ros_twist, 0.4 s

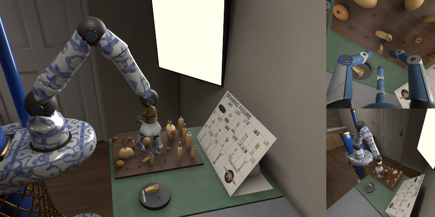R 464 -24 109, 0 -1 -100, 100 4 0, 45, tips 0 -30 147, 27 16 147, -26 15 147. Base. Camera 332 -933 828, 18 85 -49, 98 -21 -2

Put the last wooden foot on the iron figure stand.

twist: {linear: {x: 0.006, y: 0.096, z: -0.063}, angular: {x: -0.01, y: 0.00, z: 0.05}}
gripper: {position: 0.045}
thumb: {thumb_x: 0.000, thumb_y: 0.000, thumb_z: 0.000}
index: {index_x: 0.000, index_y: 0.000, index_z: 0.000}
middle: {middle_x: 0.000, middle_y: 0.000, middle_z: 0.000}
cmd_vel: {linear: {x: 0.000, y: 0.000}, angular: {z: 0.000}}
